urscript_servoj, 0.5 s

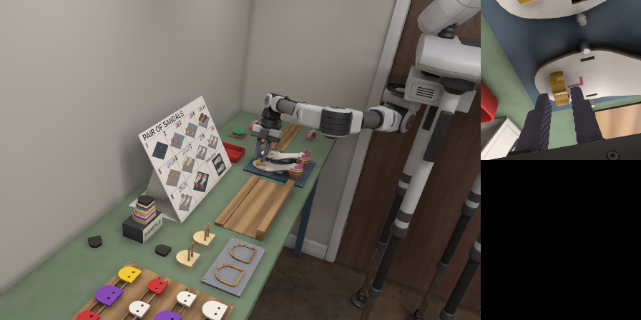R joints -65 97 99 113 -79 -94 42, 692 154 47, 1 36 -93, -100 0 -1, 23. Torso joints 603. Base. Camera 308 1489 761, 29 -83 -47, -92 -38 11
servoj([-1.1333, 1.6976, 1.7306, 1.9695, -1.3760, -1.6385, 0.7377])
rq_move(203)
set_torso([0.603])
set_base([0.000, 0.000, 0.0000])

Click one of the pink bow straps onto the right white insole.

servoj([-1.1381, 1.7298, 1.6704, 1.9739, -1.4266, -1.6792, 0.7491])
rq_move(202)
set_base([0.000, 0.000, 0.0001])
